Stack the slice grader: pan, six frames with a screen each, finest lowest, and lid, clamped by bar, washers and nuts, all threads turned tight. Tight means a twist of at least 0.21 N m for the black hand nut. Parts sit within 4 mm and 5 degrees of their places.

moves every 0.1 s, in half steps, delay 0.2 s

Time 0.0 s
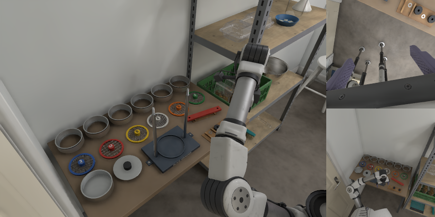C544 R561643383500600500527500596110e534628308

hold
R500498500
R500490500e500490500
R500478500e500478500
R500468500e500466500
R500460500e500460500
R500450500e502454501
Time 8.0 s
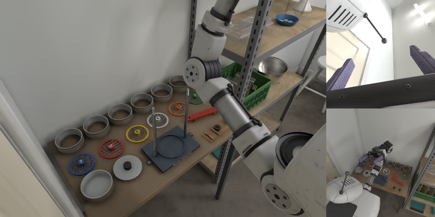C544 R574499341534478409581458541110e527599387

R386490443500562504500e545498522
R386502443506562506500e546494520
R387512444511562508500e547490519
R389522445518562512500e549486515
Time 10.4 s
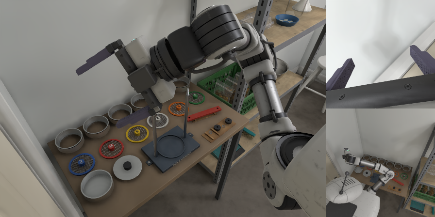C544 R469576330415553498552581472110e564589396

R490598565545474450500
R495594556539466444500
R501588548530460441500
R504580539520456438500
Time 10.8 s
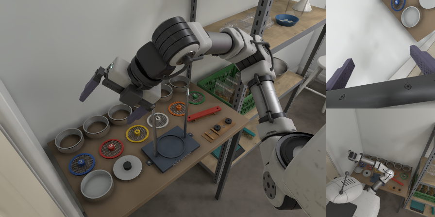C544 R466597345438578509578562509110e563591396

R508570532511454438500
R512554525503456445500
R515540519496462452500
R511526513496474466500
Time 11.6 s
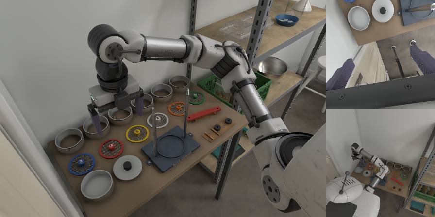C544 R470618356497600500582502557110e546594394

hold
R496510498501504498460
R492526498502510496460
R485550499501520498460
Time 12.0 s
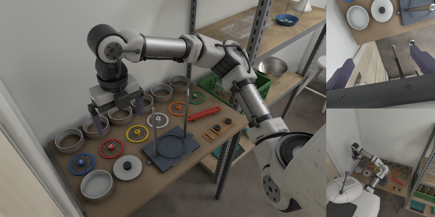C544 R470618356498600500582502557110e546593394

R477570497500528500500
R471586495500534500500
R469594495500536500460
R466598495500538500460
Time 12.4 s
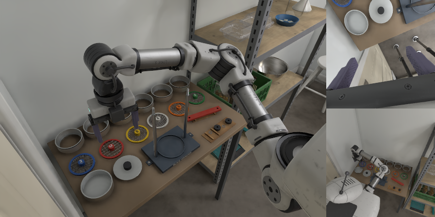C544 R466630356500600501590500543089e544596394

R466598495500538500460
R467598494499538502460
R469598495499540502460
R468600496500540500472
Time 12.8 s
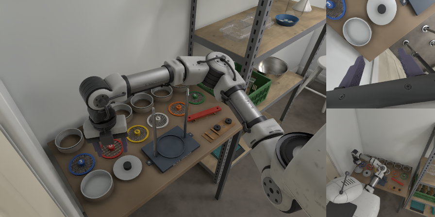C544 R459652355500600501599500516059e539603394

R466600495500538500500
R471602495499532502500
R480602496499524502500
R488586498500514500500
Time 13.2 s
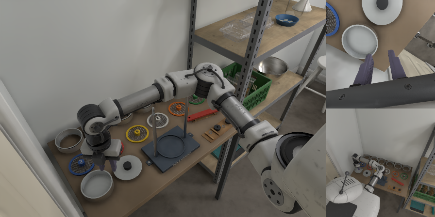C544 R452671354500600501599500490030e533612394

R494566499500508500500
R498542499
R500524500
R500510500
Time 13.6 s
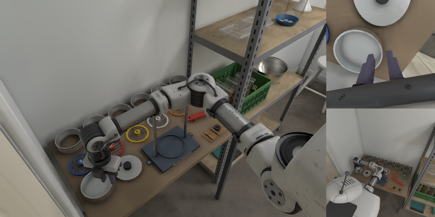C544 R449691354500600500597500477023e529621393

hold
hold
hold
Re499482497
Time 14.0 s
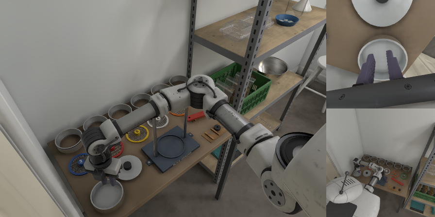C544 R449693354500600500597500477023e529622393

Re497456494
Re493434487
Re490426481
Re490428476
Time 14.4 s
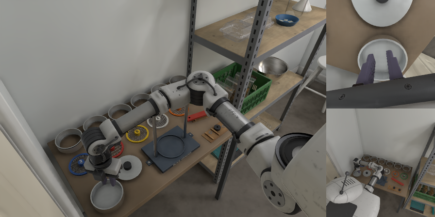C544 R449693354500600500597500477023e528618392

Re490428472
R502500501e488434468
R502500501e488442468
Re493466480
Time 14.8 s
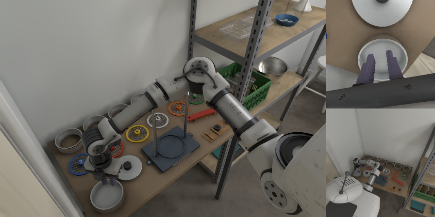C544 R449693354500600500597500477023e526603387

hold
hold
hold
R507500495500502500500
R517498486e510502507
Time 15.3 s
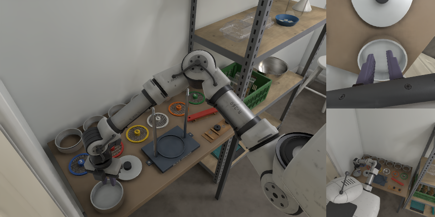C544 R449693354500600500597500477023e524595383

R530496473e517516518
R541496463e522526526
R540498465e521528525
R532498470e516524520
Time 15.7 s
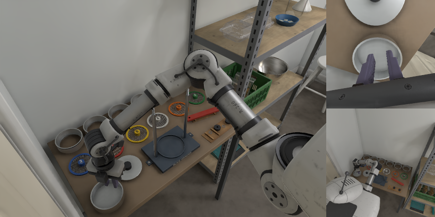C544 R453692351500600500597500477023e526596385

R522498480e511516513
R513498489e506506506
R506500494e502500501
Re498498499
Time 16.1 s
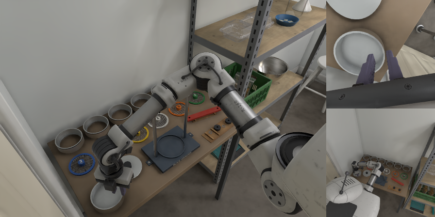C544 R460692344500600500597500477023e530600389

hold
hold
R500510500
R500518500
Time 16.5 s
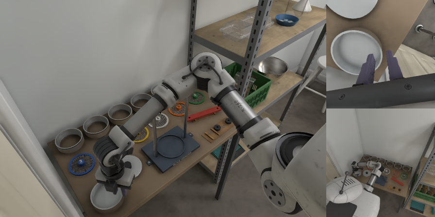C544 R460692343500600500597500476023e530600389

R500530500
R500538500
R501538498
R501530498
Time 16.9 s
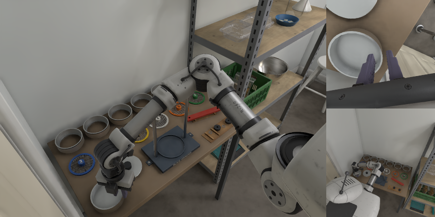C544 R460695343500600500597500477023e529602389

R500520500
R500512500
R500506500
hold
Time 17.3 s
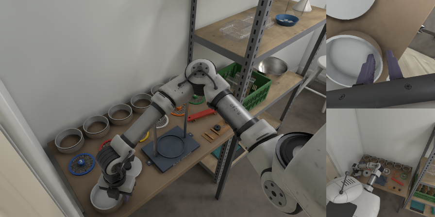C544 R460702343500600500597500476023e528606390

hold
R500500500500500500477
hold
hold
hold
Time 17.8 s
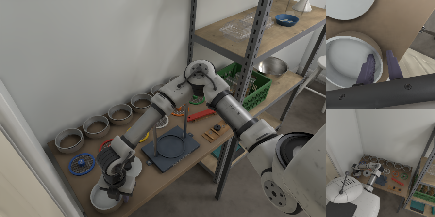C544 R460703343500600500597500476023e527606390

hold
hold
hold
hold
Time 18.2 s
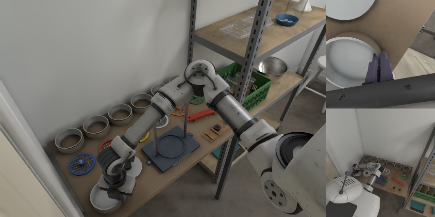C544 R460703343500600500597500476002e527606390

R500488500
R500470500
R501442503
R501420507
R500408525500502500500e540480515
R503406545500504500500e549492522
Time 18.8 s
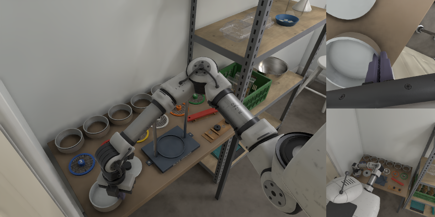C544 R460697344500600500597500477002e529603390

R505416566500508500500e555506528
R506426581500508500500e556500523
R507434588500508500500
R507434588500508500500
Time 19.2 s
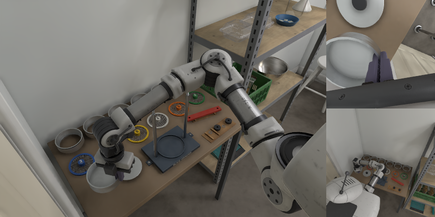C544 R461677352500600500596500473002e539600394

R507434588500508500500e539498512
R509436589502508501500e537512516
R518442589502508501500
R529448589502510501500
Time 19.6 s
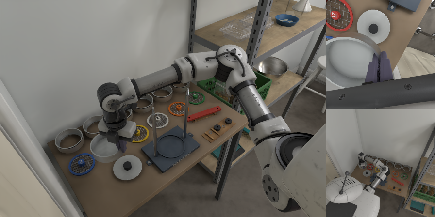C544 R463663371500600499595499468002e549599397

R544456587500510500500
R555466587500510500500
R566478584502510501500
R576486578502508501500
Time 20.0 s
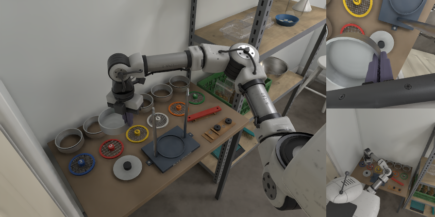C544 R470651390500600499592500461002e559598399

R583492570500508500500
R586498560500508500500
R588500534500510500500
R588498505500510500500
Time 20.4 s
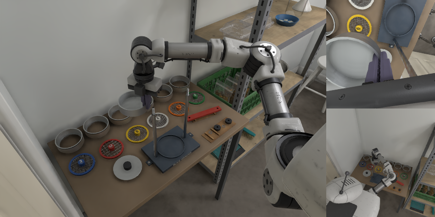C544 R486648407500600500589500455002e575597400

R585496469500510500500
R578500440500508500500
R566512429500508500500
R554530434500506500500
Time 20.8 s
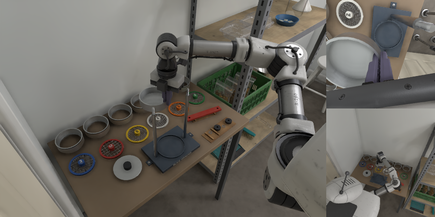C544 R505648409500600500586500449002e594597397

R536558454498504499500
R520582472
R508598486
R501604494
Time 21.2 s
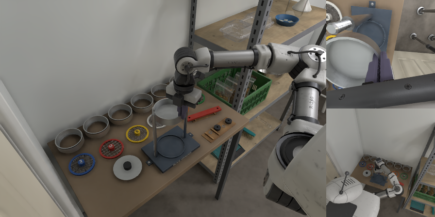C544 R517655396500600500584500445002e606598393

R499606497
R499602497
R501582498
R501560498
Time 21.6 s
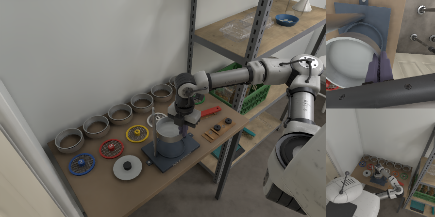C544 R517678394501600499584499445002e606608396

R500538500
R500522500
hold
R500502500
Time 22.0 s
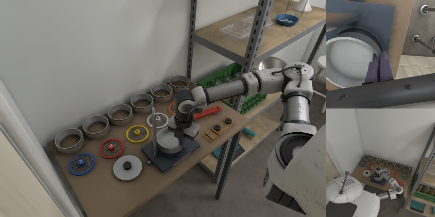C544 R518692394501600499584499445002e605615398

R500498500502502501500
hold
hold
R501508503
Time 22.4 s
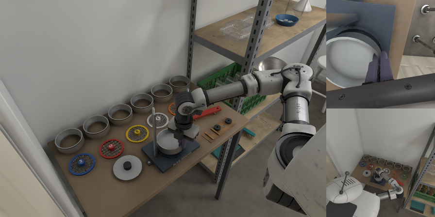C544 R518693394500600500583500445002e605616398

R501518503499498502500
R501522503
R500518500
R500514500
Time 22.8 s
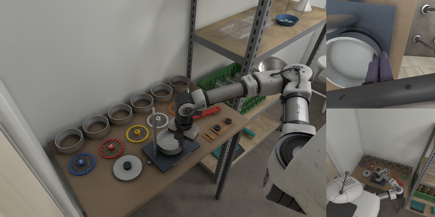C544 R518695394500600500583500445002e605617398

R500512500
hold
hold
hold
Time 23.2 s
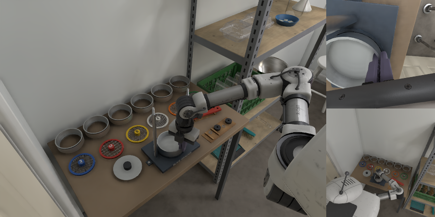C544 R518698394498600500584501445002e606619398

R500506500500500496515
hold
hold
hold
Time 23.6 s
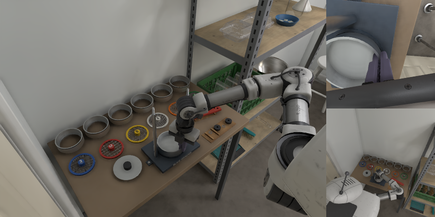C544 R518699394498600500583502445002e606619398

R500498500
R500486500
R500472500
R500446500
